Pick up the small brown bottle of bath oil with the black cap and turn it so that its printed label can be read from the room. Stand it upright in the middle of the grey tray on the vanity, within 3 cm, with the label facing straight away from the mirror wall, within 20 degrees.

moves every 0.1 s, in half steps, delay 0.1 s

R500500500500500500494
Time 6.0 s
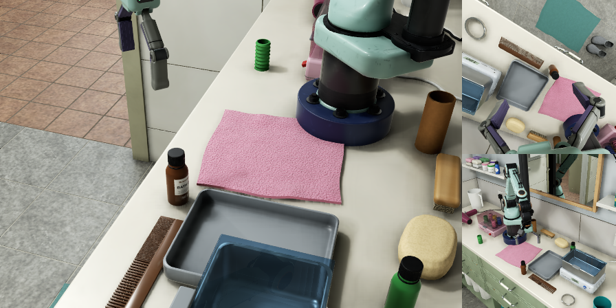C537 R475577385500600500453500588092e522505429

R502514506500490500500
R508536516500474500488
R513566530500456500500
R517594543500440500483
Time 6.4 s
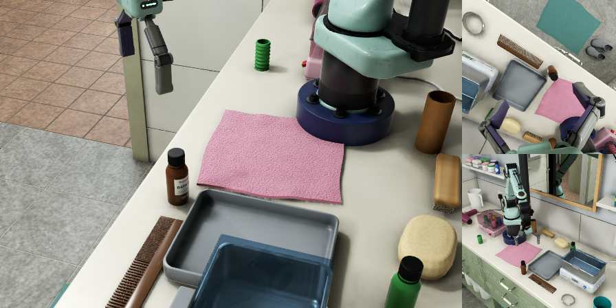C537 R475580386500600500446500584092e522505429

R521612551500428500500
R522620557500424500500
R520610553500428500500
R517592543500436500500
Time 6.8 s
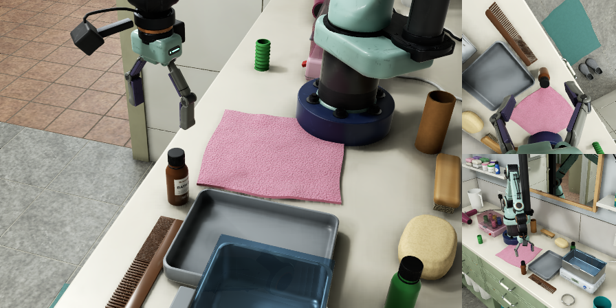C537 R479601396500600500415500553075e521507426

R513562528500452500500
R508534516
hold
hold
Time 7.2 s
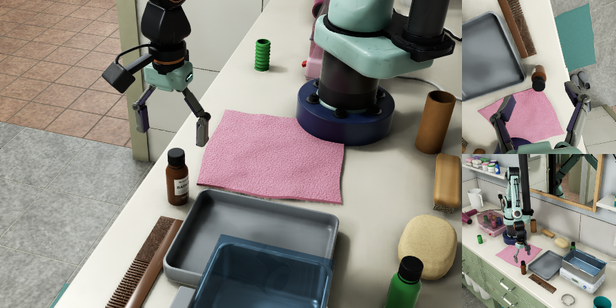C537 R480608399500600500406500534075e519509425

hold
R500502500
R502514502
R504530504
R506550504
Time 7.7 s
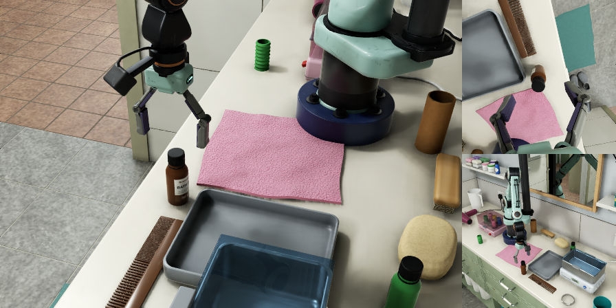C537 R480610399500600500406500534075e519509424

R504564504500500500494
R504572504
R502570502500500500487
R502558500
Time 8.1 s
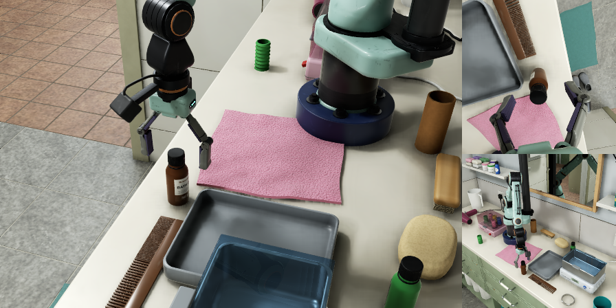C537 R481620400500600500406500534073e516514421

R500542500
R500524500
hold
hold
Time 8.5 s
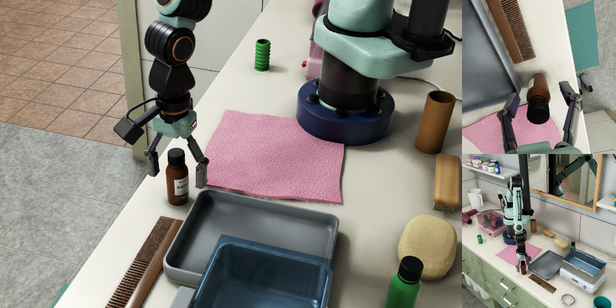C537 R481627400500600500406500534062e512519418

R500500500500500500460
R500500500500500500460
R500500500500500500460
R500500500500500500460
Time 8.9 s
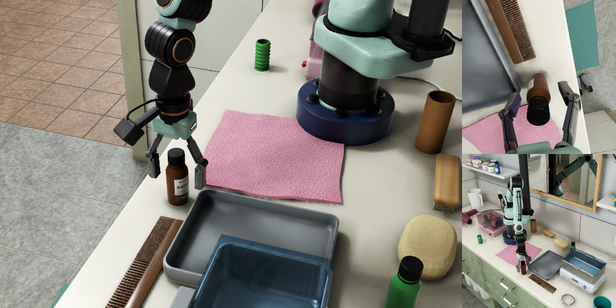C537 R481627400500600500406500534045e512519417

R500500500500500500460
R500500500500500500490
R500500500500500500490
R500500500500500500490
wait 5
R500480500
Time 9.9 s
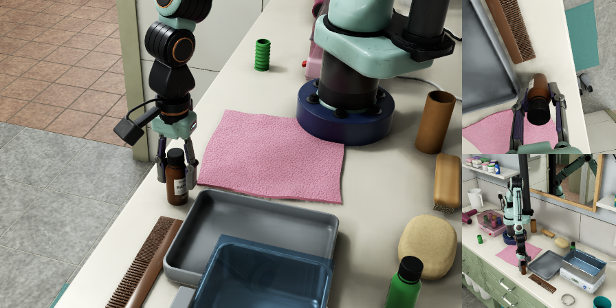C537 R481627400500600500406500534030e512519418

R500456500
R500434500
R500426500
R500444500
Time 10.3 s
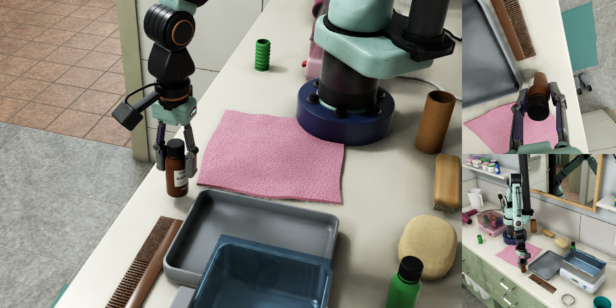C537 R481618400500600500406500534031e516513421

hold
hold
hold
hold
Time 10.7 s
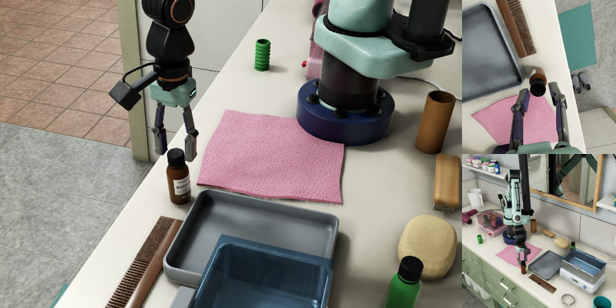C537 R481614400500600500406500534031e517511423

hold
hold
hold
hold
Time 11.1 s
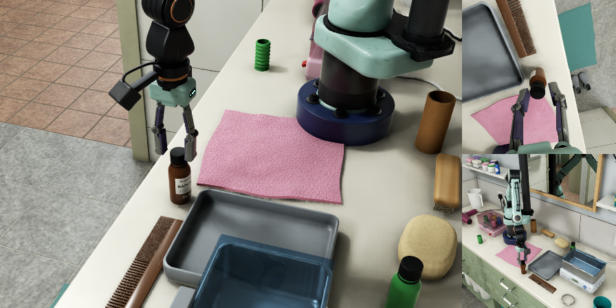C537 R481614400500600500406500534023e517511423

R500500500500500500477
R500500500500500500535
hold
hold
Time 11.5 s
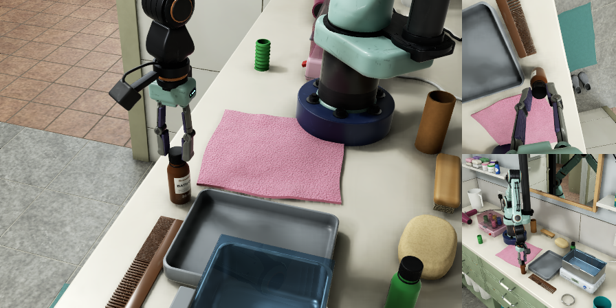C537 R481614400500600500406500534023e517511423

hold
hold
hold
R502504500
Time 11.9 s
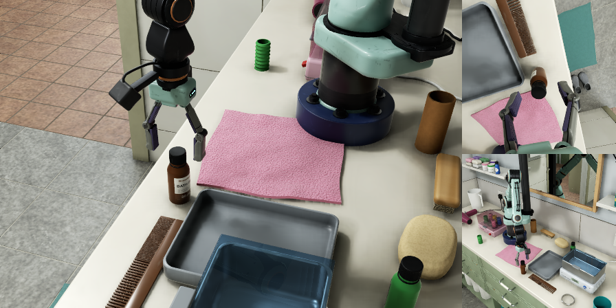C537 R481614400500600500406500534058e517511423

R504518502
R506534504
R506552504
R504562504
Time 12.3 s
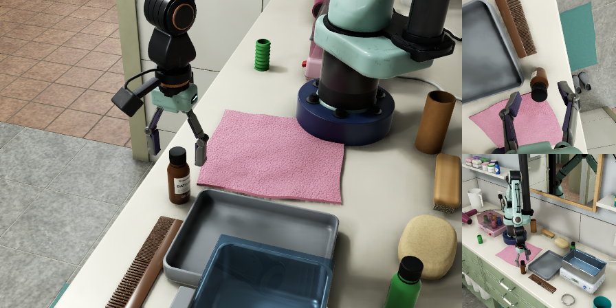C537 R482619401500600500406500534058e516513421

R502558502
R502544500
R500526500
hold
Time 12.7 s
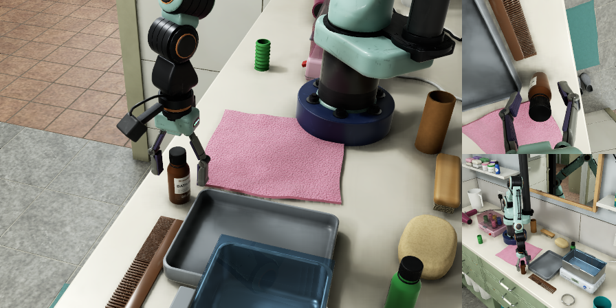C537 R482627401500600500406500534058e512518418

hold
R500500500500500500460
R500500500500500500460
R500500500500500500460
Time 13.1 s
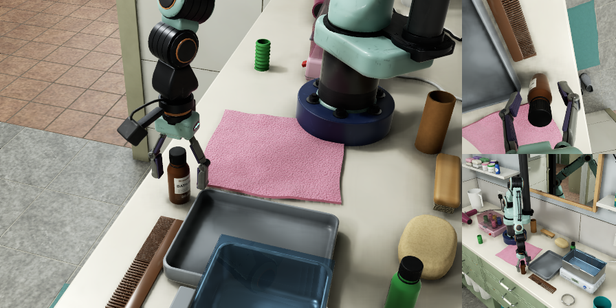C537 R482627401500600500406500534056e512519418

R500500500500500500460
R500500500500500500460
R500500500500500500490
R500500500500500500490
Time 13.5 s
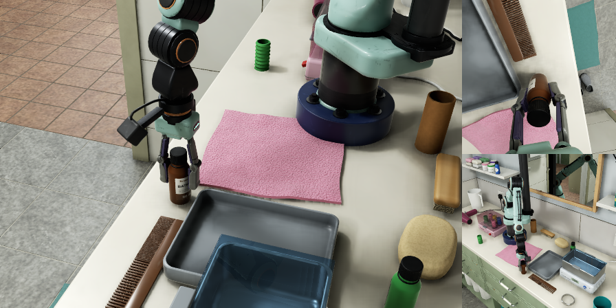C537 R482627401500600500406500534031e512519418

R500500500500500500490
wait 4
R500478500
R500456500
R500434500
R500428500
R500444500
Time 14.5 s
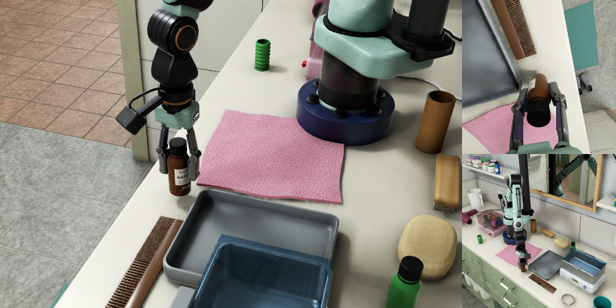C537 R482622401500600500406500534031e514515420

hold
hold
R500496500
hold
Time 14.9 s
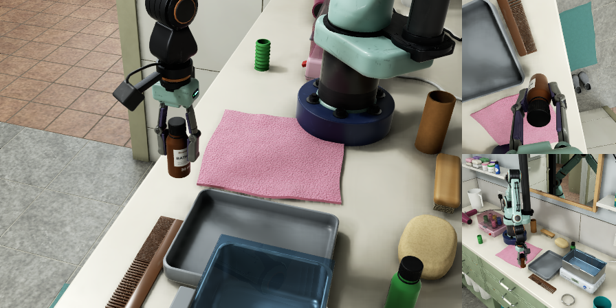C537 R482615401500600500406500534031e517511423

hold
R506498494500514500500
R514498484500532500500
R527496473500562500500
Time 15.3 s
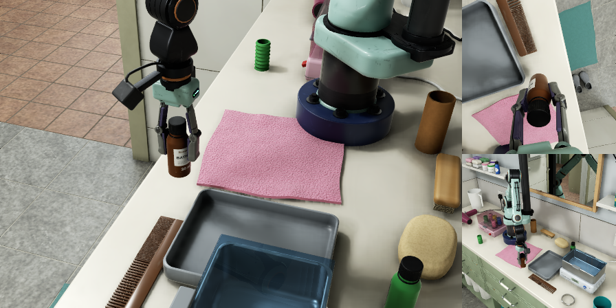C537 R482615401500600500407500537031e517511423

R537494461500588500500
R545494453500610500500
R552494447500622500500
R554496446500628500500
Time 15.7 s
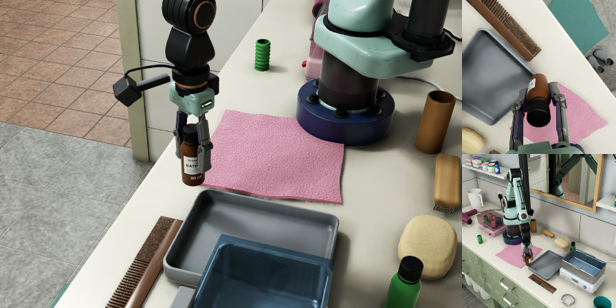C537 R489614393500600500443500582031e520510422

R554498446500630500500
R554498446500632500500
R554500446500632500500
R554504446500632500500
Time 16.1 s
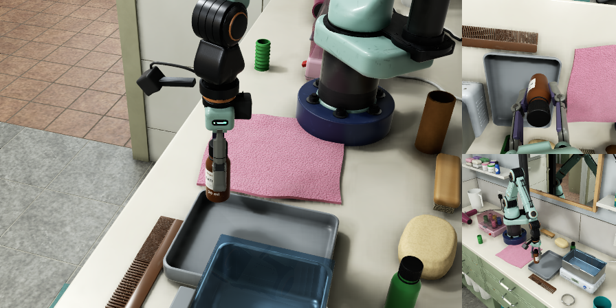C537 R497614386500600501503499600031e521510421

R552510447498632500500
R547522453498632500500e501520472
R539532461498628500500
R529542471500616500500
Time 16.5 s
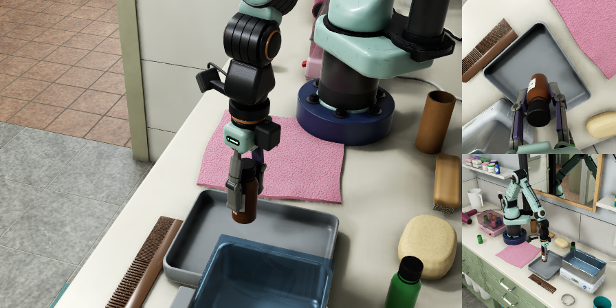C537 R506617377500600500576500565031e522513416

R519546481500600500500
R510546488500570500500
R504540494500542500500
R502528498500520500500
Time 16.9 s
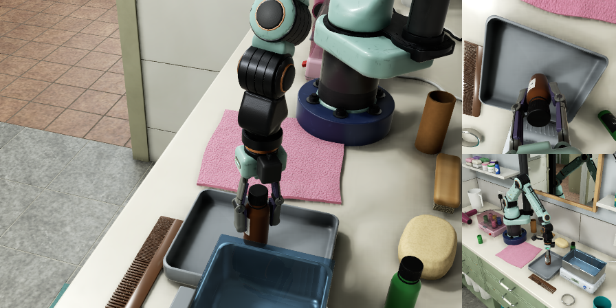C537 R509624374500600500597500525031e519519412

R502518500
R500510500
hold
R500502500
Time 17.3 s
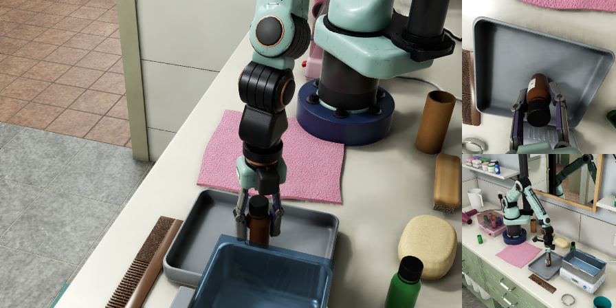C537 R509626374500600500598500521031e518520411

hold
hold
R500502500500500500523
hold
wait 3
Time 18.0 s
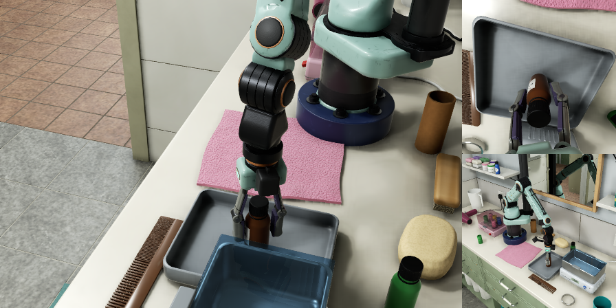C537 R509627374500600500598500521052e518520411

hold
R500490500500500500513
R500474500
R500446500500500500513
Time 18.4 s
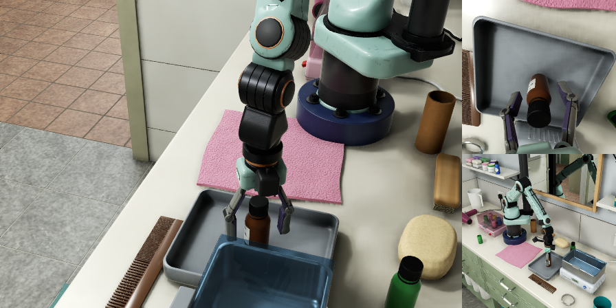C537 R509626374500600500598500521062e518520411

R500414500
R500390500
R500376500
R500382500
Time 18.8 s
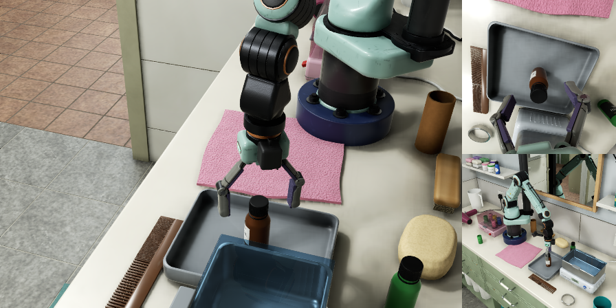C537 R509612374500600500598500521075e523511419

R500400500
R500428502
hold
R500482500
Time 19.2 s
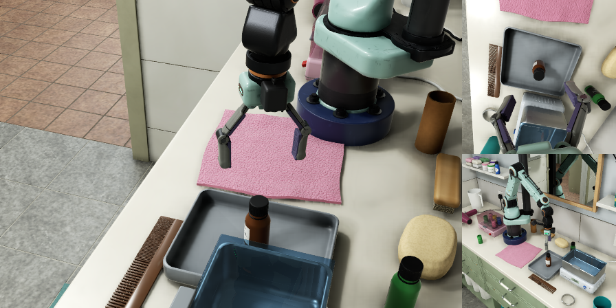C537 R509597374500600500598500521075e527506424

hold
hold
hold
hold
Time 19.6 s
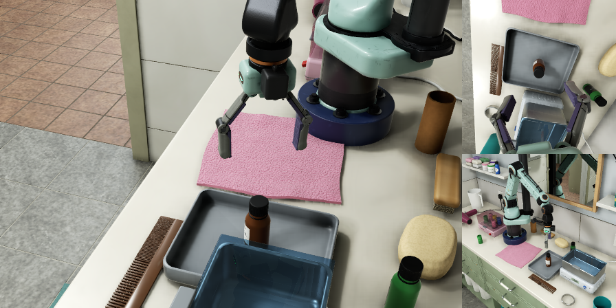C537 R509595374500600500598500521075e527505425

hold
hold
hold
hold
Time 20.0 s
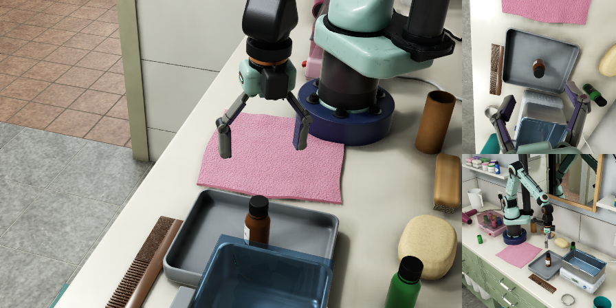C537 R509595374500600500598500521075e527505425

hold
hold
hold
hold
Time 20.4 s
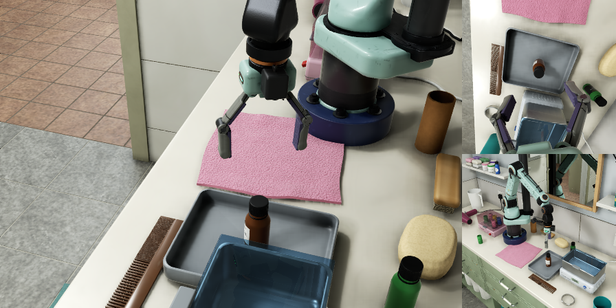C537 R509595374500600500598500521075e527505425

done
